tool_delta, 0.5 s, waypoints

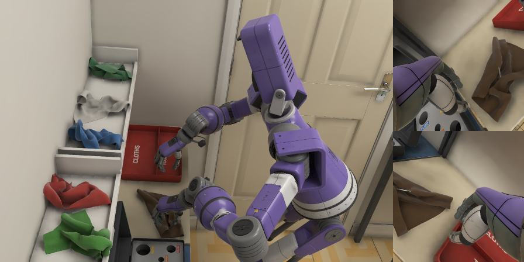R 4 1208 1384, 1 100 0, -96 1 -29, 29, tips 15 25 124, 21 69 125, 4 69 125, -12 69 121. L 15 1206 1107, 0 100 0, 97 0 -24, 30, tips 15 -24 124, 21 -69 126, 4 -69 125, -12 -69 122. Base. Camera 1305, 6 59 80, 100 -9 0

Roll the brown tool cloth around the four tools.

R527619539500499470499t500501501i500499501m501500500r500500500 L500500500500500500501t500500500i500500500m500500500r500500500 B500500500
